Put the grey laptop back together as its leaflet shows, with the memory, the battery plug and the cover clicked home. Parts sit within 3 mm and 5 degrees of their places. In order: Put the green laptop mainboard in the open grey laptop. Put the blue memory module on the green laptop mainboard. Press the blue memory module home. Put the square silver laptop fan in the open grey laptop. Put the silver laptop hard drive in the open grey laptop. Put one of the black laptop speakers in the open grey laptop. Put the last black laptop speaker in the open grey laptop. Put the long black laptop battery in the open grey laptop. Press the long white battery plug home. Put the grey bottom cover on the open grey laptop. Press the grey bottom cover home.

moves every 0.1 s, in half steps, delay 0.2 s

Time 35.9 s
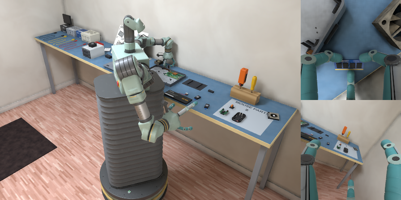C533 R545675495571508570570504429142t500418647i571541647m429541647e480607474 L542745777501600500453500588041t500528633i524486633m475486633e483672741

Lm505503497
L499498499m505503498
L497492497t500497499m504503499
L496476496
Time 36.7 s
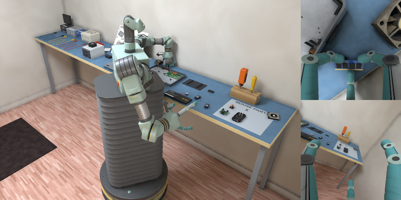C533 R545675495571508570570504429142t500418647i571541647m429541647e480607474 L542743777500600500453500588037t500525632i522488631m476486633e482671742

L492456491
L495474494
Li497498500
L497496500
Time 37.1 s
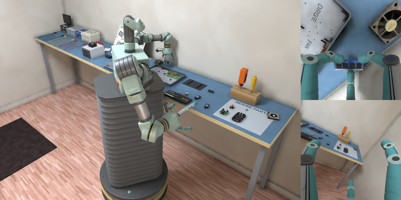C533 R545675495571508570570504429142t500418647i571541647m429541647e480607474 L540733775500600500453500588037t500525632i522488631m476486633e478666743

hold
Li498501499
L500496497
L502492490504510499500
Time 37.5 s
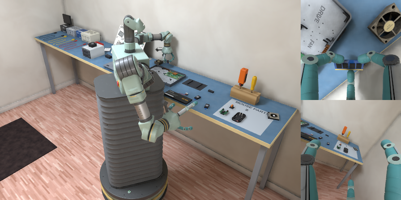C533 R545675495571508570570504429142t500418647i571541647m429541647e480607474 L540732775500600500453500588036t500525632i521488631m475486633e477666743

L505488479507522496500
L507482461516542494500
L511478444522558491500
L513476431527574491500
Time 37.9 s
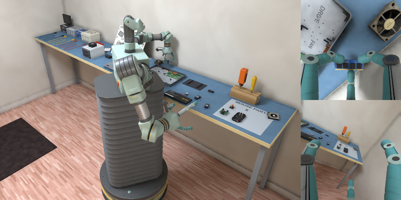C533 R545675495571508570570504429142t500418647i571541647m429541647e480607474 L540731774501600502457499590036t500525632i522489631m475486633e476666743

L516480426529582493500
L518486424527586497500
L519490423524588500500
L519494423521588505500
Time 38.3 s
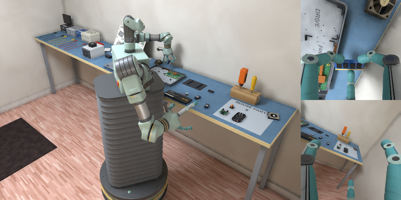C533 R545675495571508570570504429142t500418647i571541647m429541647e480607474 L543728764509598515495486599036t500525632i522489631m475486633e468664744

L519496423518588511500
L519498423513588515500
L519500423509588519500
L520504425503588521500
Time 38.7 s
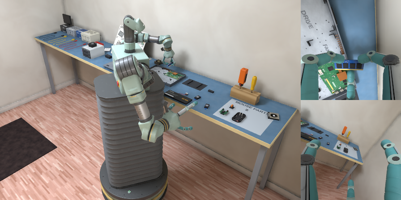C533 R545675495571508570570504429142t500418647i571541647m429541647e480607474 L547727750517596522546473584036t500525632i522489631m475486633e467664745

L520508427500588524500e550492495
L522512429495588527500
L520514430490586528500
L520520433486582529500
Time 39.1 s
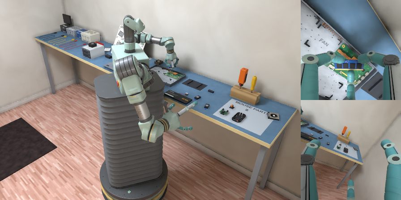C533 R545675495571508570570504429142t500418647i571541647m429541647e480607474 L550728737515597516586479547036t500525632i522489631m475486633e473663744

L518524437485574528500
L514524450486560521500i497499499m505503498
L510518464489542515500
L504510480494522508500
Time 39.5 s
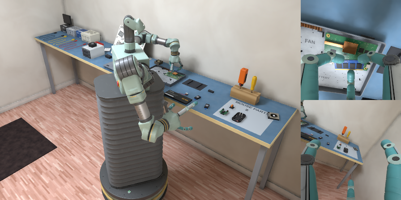C533 R545675495571508570570504429142t500418647i571541647m429541647e480607474 L554731725503600505600497500036t500525632i522489631m475486633e485663742

hold
hold
L497498500
hold
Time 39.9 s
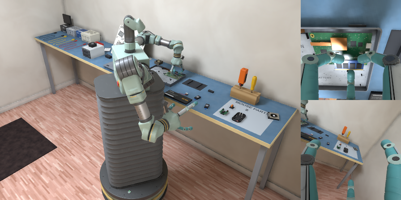C533 R545675495571508570570504429142t500418647i571541647m429541647e480607474 L555734720497600500598503481036t500525632i521488631m475486633e491663740

Lm506503497
hold
L499498501
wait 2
L499502501503502497500
L499506501506502495500
L496512501510500491500
L496516501512500486500
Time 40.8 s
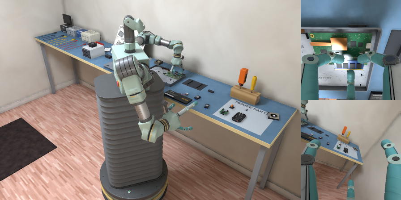C533 R545675495571508570570504429142t500418647i571541647m429541647e480607474 L555734720497600500598503481036t500525632i521488631m475486633e491663740

L496518501512500486500
L497518503509500489500
L499516501
L497512500
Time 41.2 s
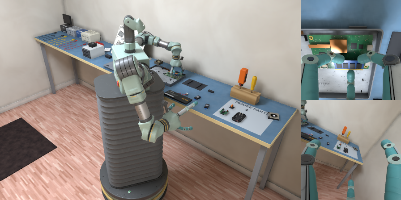C533 R545675495571508570570504429142t500418647i571541647m429541647e480607474 L555737720504600507598497481036t500525632i521488631m475486633e488665741

L497508497i498499500
L496506498499500501500
L496504498497500503500
L497502500496500504500
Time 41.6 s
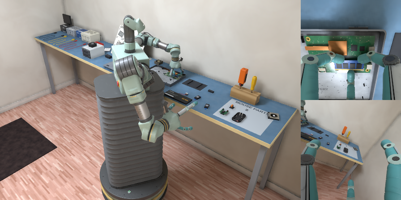C533 R545675495571508570570504429142t500418647i571541647m429541647e480607474 L555740720506599509598495481036t500525632i521488631m475486633e488666741

L497502500496500504500i497498499
Li498499499m504502498
Lt500499500i499500500m501501500
L497500500499500501500t500501500i501500501m499500500
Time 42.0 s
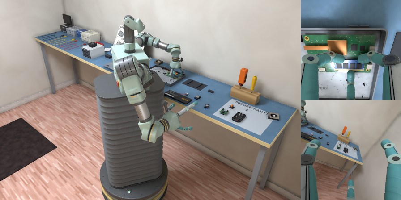C533 R545675495571508570570504429142t500418647i571541647m429541647e480607474 L555740720504600507598497481036t500525632i522489631m475486632e488666741

Lt500503500i502499501m498499500
Li503498501
Lm499499500
L499500501m501500500
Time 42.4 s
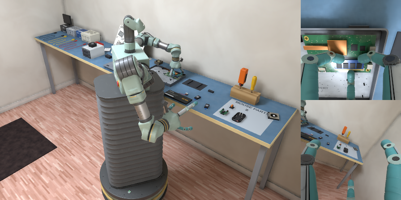C533 R545675495571508570570504429142t500418647i571541647m429541647e480607474 L555740720503600506598498481037t500526632i522489631m475486632e488666740

hold
Li503498502
L499496501
L499492501i504498502
L497486500
L497482500t500496501i498500502m503502501
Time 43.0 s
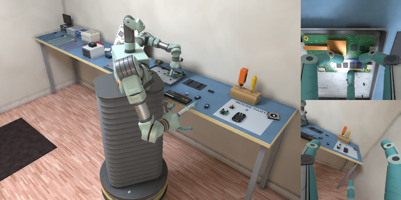C533 R545675495571508570570504429142t500418647i571541647m429541647e480607474 L555740720503600506598498481040t500528632i523488631m475485632e489666740

L496484498497500500500t500495501i496501501m504502501
L494486500i495502500m504502500
L494492500496500501500t500497500i495503500m505503500
L494494500t500497500i495503500m505503500
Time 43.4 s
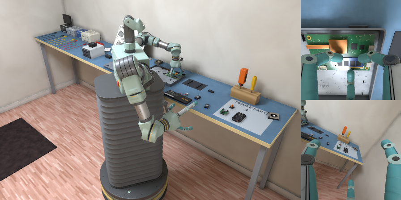C533 R545675495571508570570504429142t500418647i571541647m429541647e480607474 L555738720503600506598498481037t500525633i523487633m477486633e488665741

L494496500497500503500i495503500
L493496498497500503500t500497500i495503500m505503500
L493494498496500501500t500497500i495503500m505503500
L494496497496500501500t500496500i495503500m505503500
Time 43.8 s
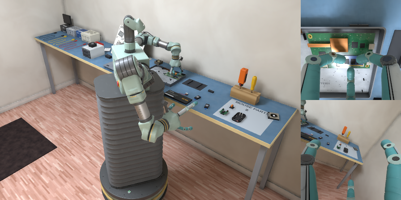C533 R545675495571508570570504429142t500418647i571541647m429541647e480607474 L554737720502600504598498481026t500521633i518490633m482489633e487665741

L494496500t500496500i495503500m505503500
L494496500497500503500t500496500i495503500m505503500
L494496500t500495500i495503500m505503500
Lt500495499i495503499m505503499
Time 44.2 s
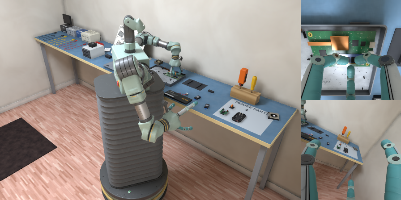C533 R545675495571508570570504429142t500418647i571541647m429541647e480607474 L553737720501600501598499481015t500517633i512493633m488493633e487665741

Lt500495499i495503499m505503499
Lt500495500m505503500
Lt500496501i497501500
Lt500495500i497501499
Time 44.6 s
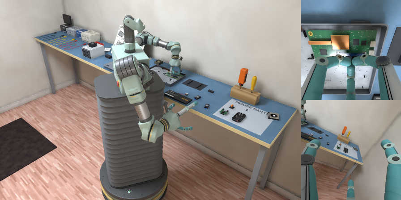C533 R545675495571508570570504429142t500418647i571541647m429541647e480607474 L553737719500600500598500481002t500511632i507497633m493496633e487665741

Lt500499499i497501498m503501498
Lt500497498i494503496m506503496
L497502500
L499508499t500497498
L497516497t500497498
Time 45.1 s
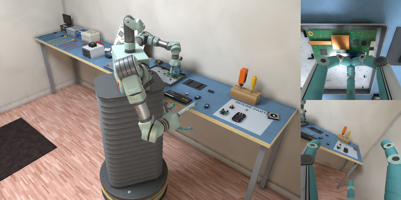C533 R545675495571508570570504429142t500418647i571541647m429541647e480607474 L553737719500600501598500481000t500509633i507497634m494497634e487665741

L497522497
L496526498
L497528500
L499534501
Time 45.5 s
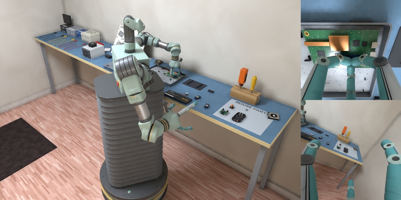C533 R545675495571508570570504429142t500418647i571541647m429541647e480607474 L553740719500600501598500481000t500508633i507497634m494497634e487666741

L499540501499500501500
L499542501
L497544503t500490493i483508488m516509488
Lt500482486i474514476m525514476
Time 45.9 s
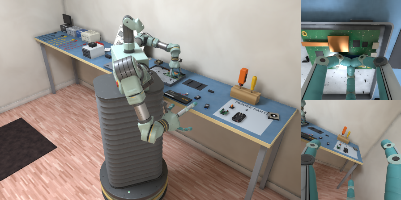C533 R544675494571507570570504429142t500418647i571541647m429541647e481607474 L553741719502600501598499482000t500507632i507497632m494496632e487667741

L496540501t500479482i470516468m528517468
L496530501t500479483i471516469m528517469
L496518501
L496494501
L496468501
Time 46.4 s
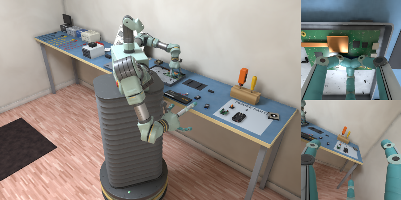C533 R544675494571507570570504429142t500418647i571541647m429541647e480607474 L553741719502600501598499482000t500506630i506497630m495496630e487667741

L497444500t500479481i471516467m528517467
L497424500i471516466m528516466
L494432497
L496450498
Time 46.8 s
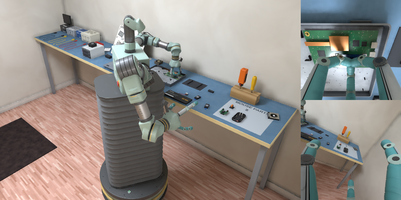C533 R546675495571508570570504429142t500418647i571541647m429541647e480607474 L553737719500600500598500481000t500506632i506498632m496497632e487665741

L497474500t500480481i473515468m526515468
Lt500484485i476513474m523513474
Lt500487488i480511480m519510480
Lt500491492i485509486m515507486
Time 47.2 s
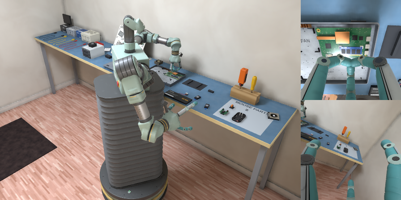C533 R545675494571508570570504429142t500418647i571541647m429541647e480607474 L552728719500600500598500481000t500506632i506498632m496497632e486661741

Lt500496495i490506491m510504491
Lt500498497i494504494m506502494
Lt500506504i502499503m498498503
Lt500526515i525486517m475484517
Lt500554519i547473519m454472519
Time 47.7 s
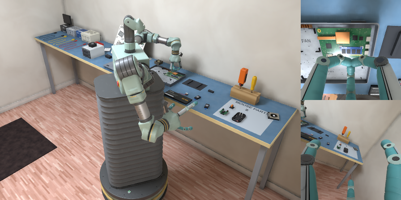C533 R545675495571508570570504429142t500418647i571541647m429541647e480607474 L552728719500600500598500481000t500508631i506499632m495497632e486661742

Lt500564511i559465510m441466511
Lt500547501i545473499m458476501
Lt500526495i525484494m473485494
Lt500509497
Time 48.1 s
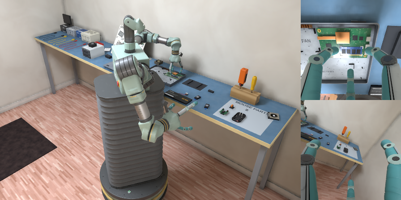C533 R545675495571508570570504429142t500418647i571541647m429541647e480607474 L552728719500600500598500481095t500558652i548475653m454473652e486661742

Lt500503498m494497497
L499496499t500496499i497501499m502502499
L505490490503500492500t500488500i489506500m510506500
L512480478508498482500t500488500m510506500
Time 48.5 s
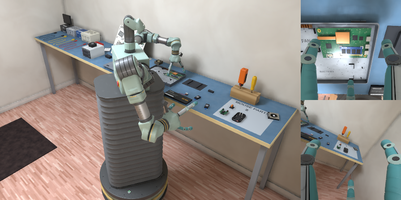C533 R545675495571508570570504429142t500418647i571541647m429541647e480607474 L552728719500600500598500481142t500583647i572459647m428458647e486661742

L523468460514494468500t500490499i491505499m508505499
L531458442519490456500t500493499i491504499m508505499
L537456431522490447500t500494500i490505500m509505500
L537460428522490444500t500495500i489505500m510506500e523498493
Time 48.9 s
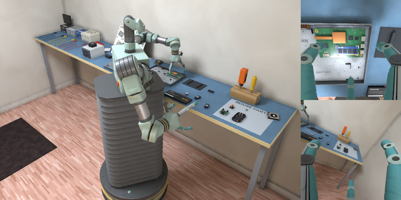C533 R545675495571508570570504429142t500418647i571541647m429541647e480607474 L555725716509600504598492482124t500570647i561466647m439465647e485661742

L532470441518492454500t500494500i489506500m510506500e527500491
L523482457513494467500t500493500i496502500m508505500
L512488478507496480500t500492500i496503500m504502500
Lt500492500m503502500
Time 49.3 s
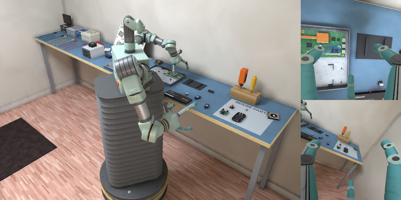C533 R545675495571508570570504429142t500418647i571541647m429541647e480608474 L562718705538591518592464485101t500562647i548472647m451471647e488661741

L499498499t500499501i494504500m506503500
Lt500486499i476514495m524514495
Lt500498500i500499500m499500500
Li504498500m496498500
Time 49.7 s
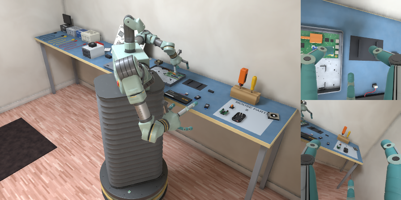C533 R545675495571508570570504429142t500418647i571541647m429541647e480607474 L564717702546586521589457485088t500554647i544475647m456475647e490661740

Lt500504500i512493502m488493502 B503496499
B507490496
Lm497498500 B514481493
B520474489
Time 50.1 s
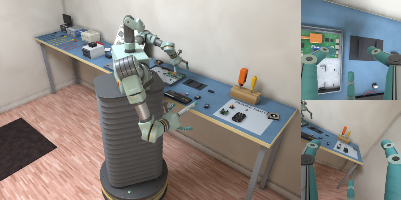C533 R545675495571508570570504429142t500418647i571541647m429541647e481607474 L564717702546586521589457485082t500551647i541476646m459476646e490661740

B526466486
B530459483
B534453481
B538449479
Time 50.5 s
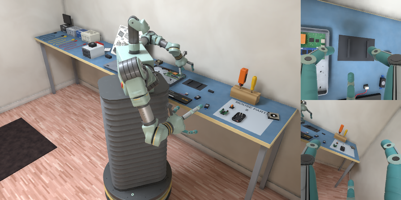C533 R551675486573508568568504427142t500418647i571541647m429541647e487607466 L576717692546586520588457483086t500551647i544475647m456475647e504661732

B540445477
B543441476
B544439475
B545438475
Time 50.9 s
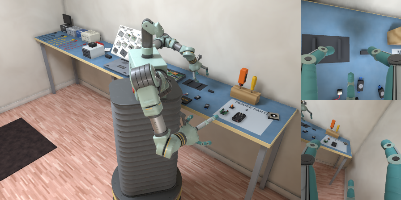C533 R565675466577508564564504423142t500418647i571541647m429541647e499607451 L601717671547586517587457478086t500551647i544475647m456475647e530661715

B545439475
B544440475
B542442476
B540445477
